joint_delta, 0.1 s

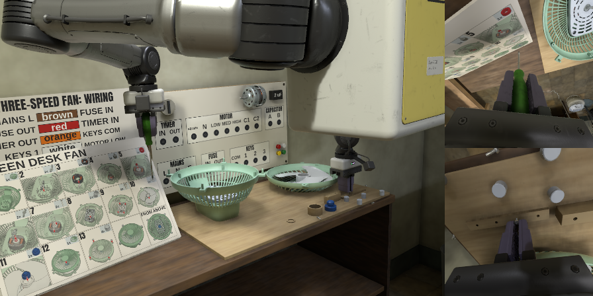R joints 53 73 -95 106 -115 55 -135, 365 -437 34, 0 0 -100, 7 100 0, 6. L joints 100 35 -107 98 96 -78 27, 543 162 294, 0 0 -100, -56 -83 0, 19. Torso joints 429. Base. Camera -314 591 431, 77 -60 -20, -62 -78 -6

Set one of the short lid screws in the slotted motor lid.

R502502501503501503500501 L500500500500500500500492
